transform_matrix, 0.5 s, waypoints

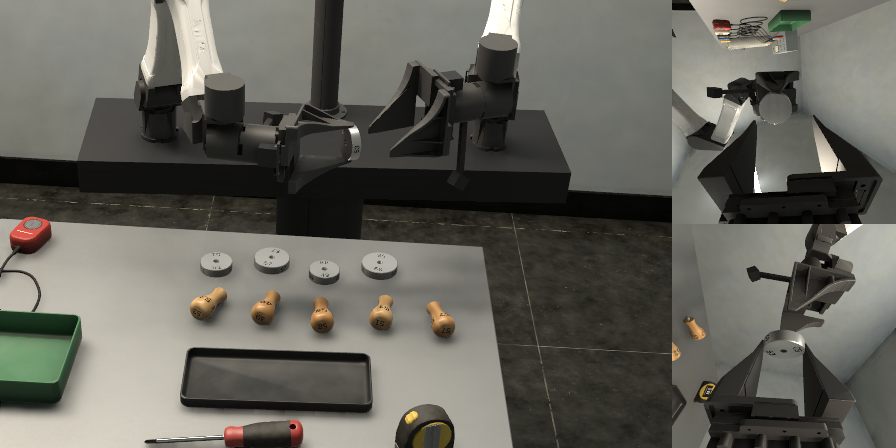R 408 7 242, 19 98 2, -13 1 99, 52. L 403 68 244, 33 -94 -1, 94 33 2, 75. Camera 1859 -113 1035, -84 7 -54, 4 100 5
right matrix: -0.973 -0.126 0.193 0.408 0.194 0.007 0.981 0.007 -0.125 0.992 0.018 0.242; gripper: 0.052
left matrix: 0.016 0.943 0.331 0.403 0.012 0.331 -0.944 0.068 -1.000 0.019 -0.006 0.244; gripper: 0.075

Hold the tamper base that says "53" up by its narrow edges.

right matrix: -0.973 -0.125 0.193 0.408 0.194 0.005 0.981 0.007 -0.123 0.992 0.019 0.243; gripper: 0.048
left matrix: 0.030 0.943 0.331 0.404 0.001 0.331 -0.944 0.067 -1.000 0.028 0.009 0.248
